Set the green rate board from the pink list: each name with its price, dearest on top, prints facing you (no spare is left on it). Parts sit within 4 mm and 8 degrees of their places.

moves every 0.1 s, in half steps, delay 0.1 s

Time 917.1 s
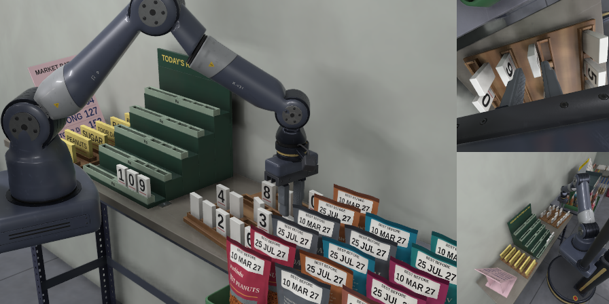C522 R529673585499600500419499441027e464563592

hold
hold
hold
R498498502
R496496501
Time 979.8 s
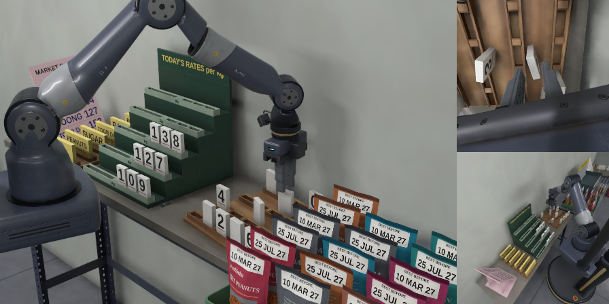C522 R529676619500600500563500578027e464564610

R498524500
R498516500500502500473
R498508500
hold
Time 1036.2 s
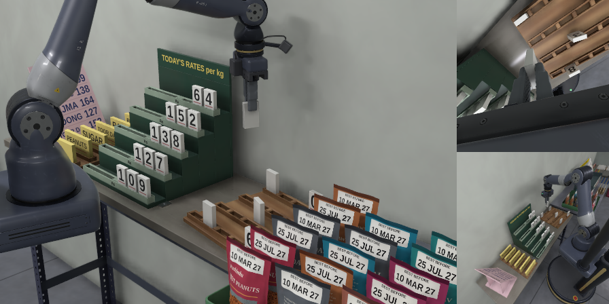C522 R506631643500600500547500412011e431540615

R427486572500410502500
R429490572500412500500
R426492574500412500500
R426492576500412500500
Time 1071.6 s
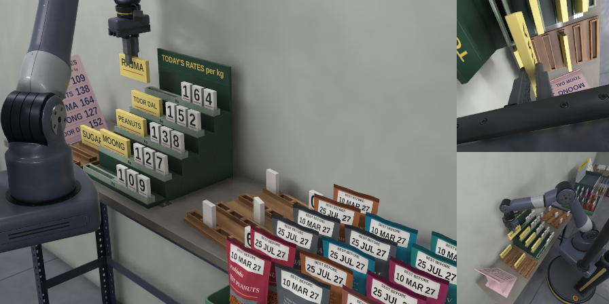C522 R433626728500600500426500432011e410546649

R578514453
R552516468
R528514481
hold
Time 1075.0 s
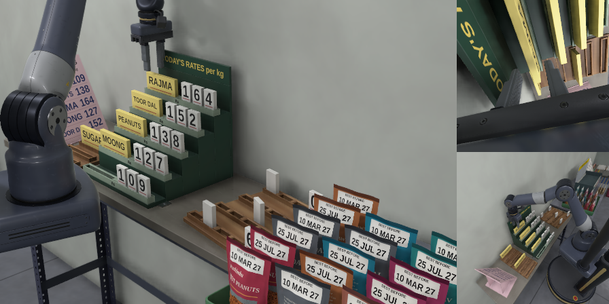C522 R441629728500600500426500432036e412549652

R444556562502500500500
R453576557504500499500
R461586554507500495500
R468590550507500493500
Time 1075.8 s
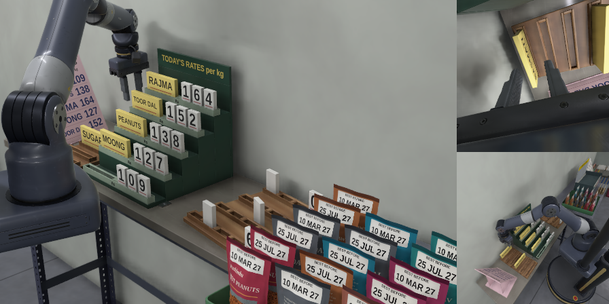C522 R423662753506600506427509432036e406571674

R494554530504500497500
R500530514
hold
R500500498
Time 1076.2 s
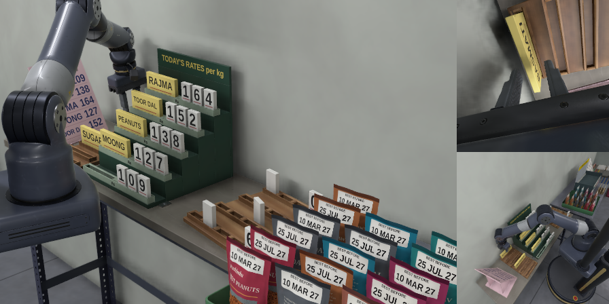C522 R422673759509599508427512432036e406577679

hold
hold
R500510500
R502522500
R502528500
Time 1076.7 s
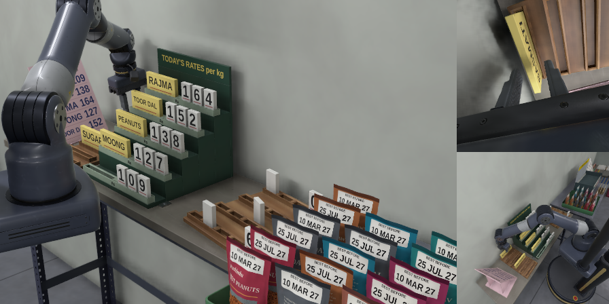C522 R422675759509599508427512432036e406579679

R504526500
R502520500
R502512500
R500504498
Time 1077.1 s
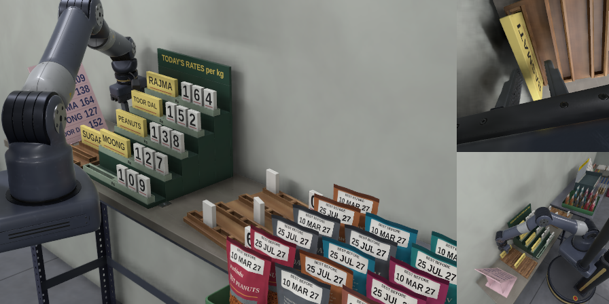C522 R423680759509599508427512432036e406581681

hold
hold
R500498498500500500464
hold
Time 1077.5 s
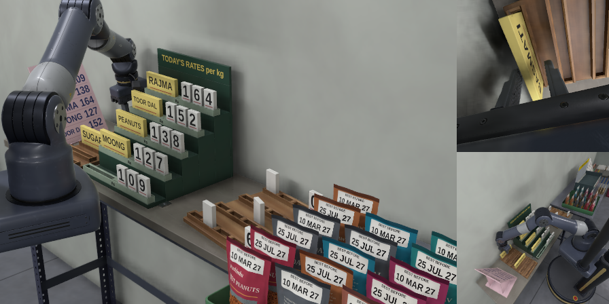C522 R423680759509599508427512432030e406582681

hold
hold
R498498498
hold
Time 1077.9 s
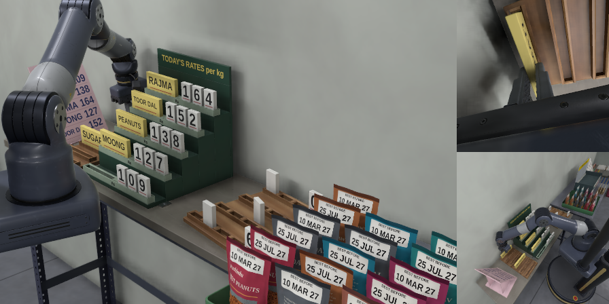C522 R423680759509599508427512432011e406582681

R498496498
R499482496
R497460496
R493432493
R491414489
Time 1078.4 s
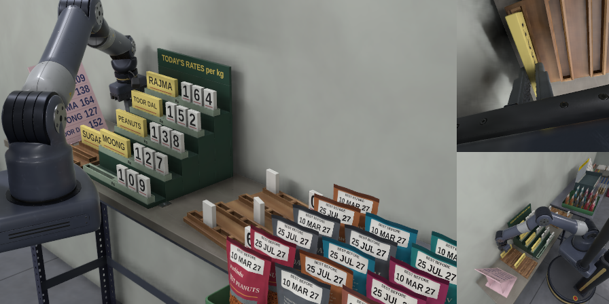C522 R423675759509599508427512432011e406577678

R486412482
R479420473
R463432455
R449446435
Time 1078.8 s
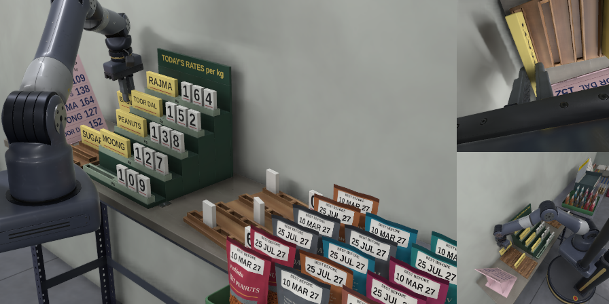C522 R420659756509599508427512432011e404568673

R441460422498500502500
R440470416496500503500
R441476410495500505500
R445482407495500505500
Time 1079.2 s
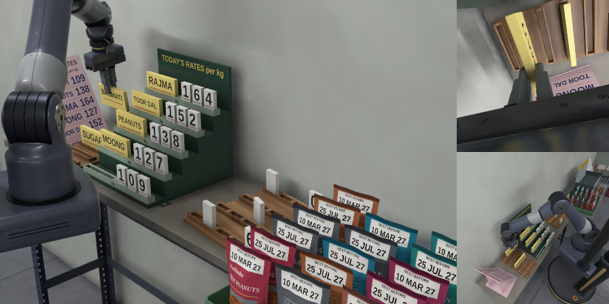C522 R406649738507599507427510432011e397550657

R456490402495500505500
R466498399495502505500
R481506395495502505500
R497516393495500505500
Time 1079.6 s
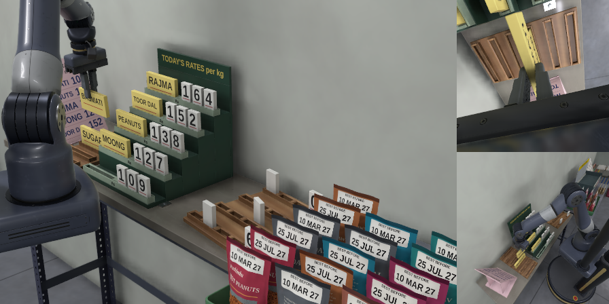C522 R398648720504600505427506432011e394543646

R515526397496500503500
R526534404496500503500
R531546411496500503500
R532556417
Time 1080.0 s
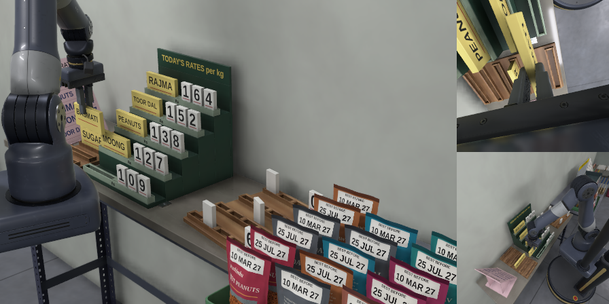C522 R401654695500600501427501432011e397537634

R530568433498500502500
R526572451
R516562472
R506544487
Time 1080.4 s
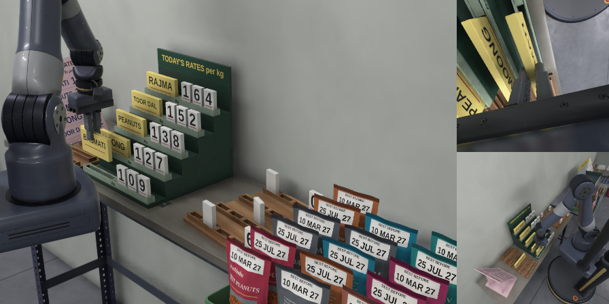C522 R407669683499600500427499432011e400539639

R503522494
hold
R500498498
hold
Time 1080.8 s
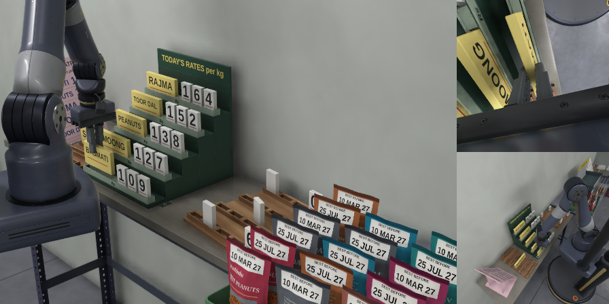C522 R407674682499600500427499432011e401541642

hold
hold
R500502500
R500506500
R500508500500502500500
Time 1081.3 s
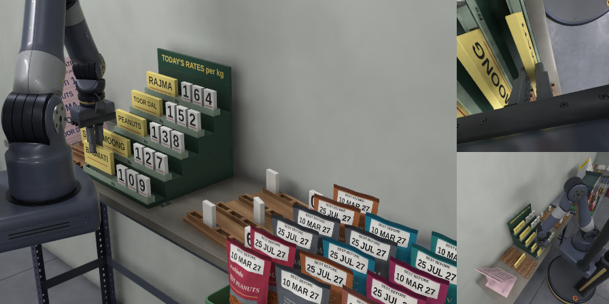C522 R407674682499600500427499432011e401541642

R500510502
R500510502
R500510500
R500510498
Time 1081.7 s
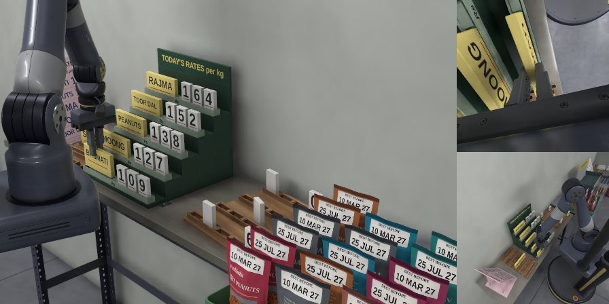C522 R407677682499600500426499433011e401543645

R500510498
R500510498
R500510498
R500510498
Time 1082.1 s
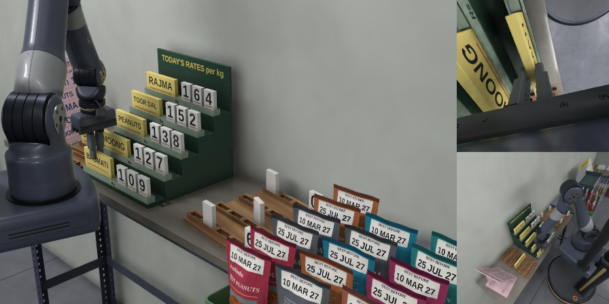C522 R407679683499600500426499433011e402544647

R500510498
R500508498
hold
hold
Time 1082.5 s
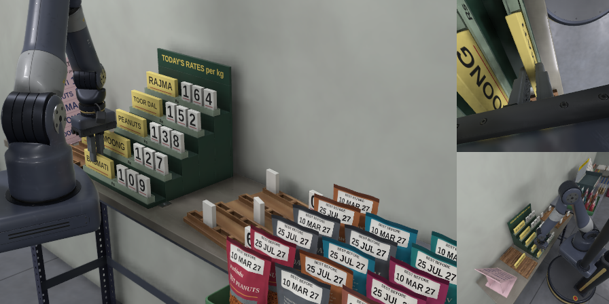C522 R407680682499600500426499433011e402544648

R500498498
hold
hold
hold
R500500498500500500516
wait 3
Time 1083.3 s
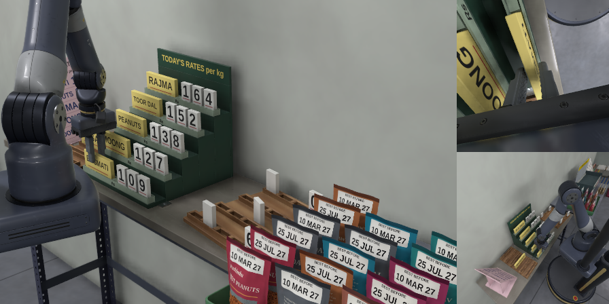C522 R407680682499600500426499433025e402545648

R502494498
R502482498500496500500
R502464498502488498513
R500436498502468496500
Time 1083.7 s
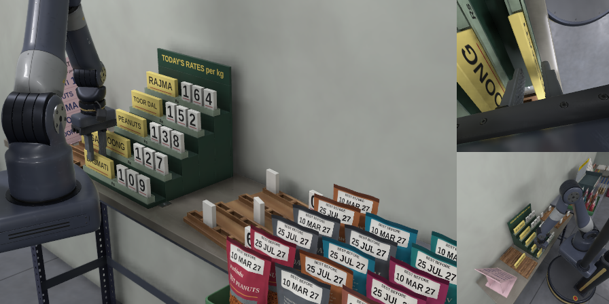C522 R407678682499600500428499431028e402544647

R500412500503448494500
R500398500503428492500
R498394500501416490500
R490398501499412490500
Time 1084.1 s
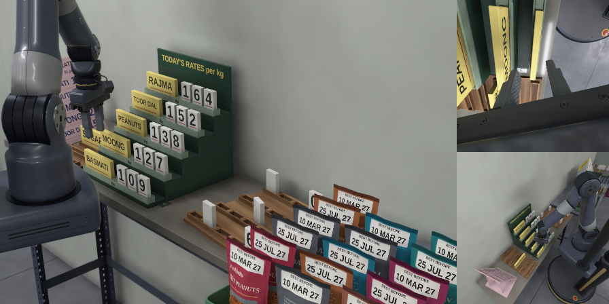C522 R407656683504600503471504404040e397534625

R486404500499408488500
R480408500499408488500
R476408499498408486500
R470404498496408485500
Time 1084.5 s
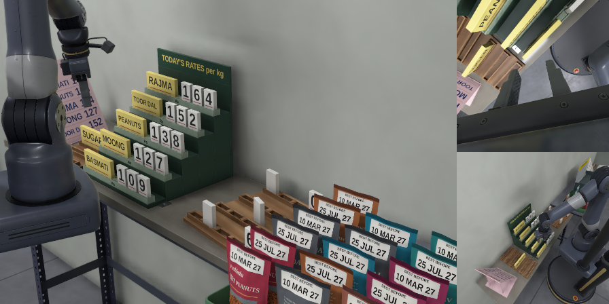C522 R404638683509599507531504405040e395531612

R466402498494412485500
R466406500494424487500
R468418500493440489500
R474442499495460491500
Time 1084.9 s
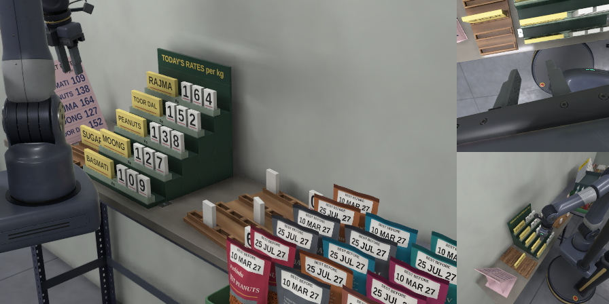C522 R396617683514598510580495440040e394530599

R482462500499478496500
R492484499500492500500
R498496498500498500500
hold
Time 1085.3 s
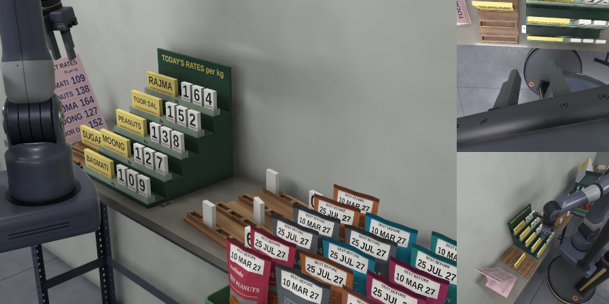C522 R393610683516598511588491453040e394530596

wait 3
R502500500
hold
R502500500
hold
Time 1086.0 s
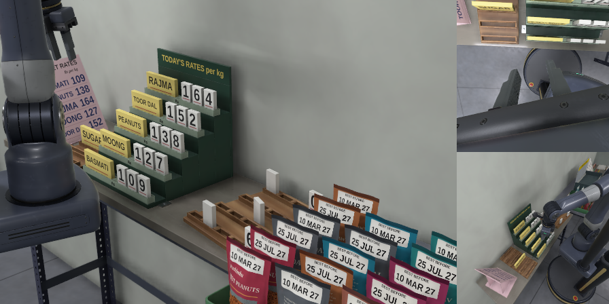C522 R393611683516598511588491453040e394530596

hold
hold
hold
hold
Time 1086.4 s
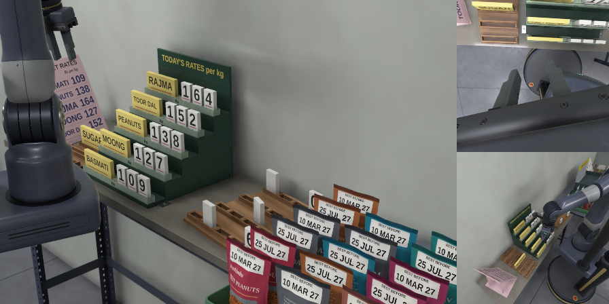C522 R393611683516598511588491453040e394530596

hold
hold
hold
hold
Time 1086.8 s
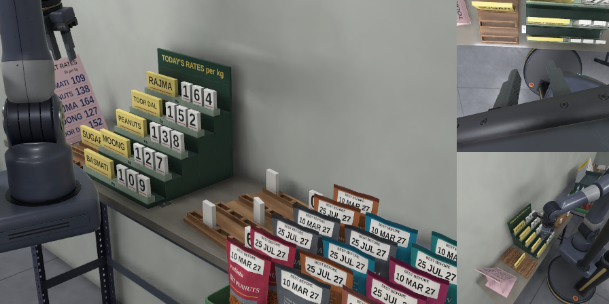C522 R393611683516598511588491453040e394530596

done
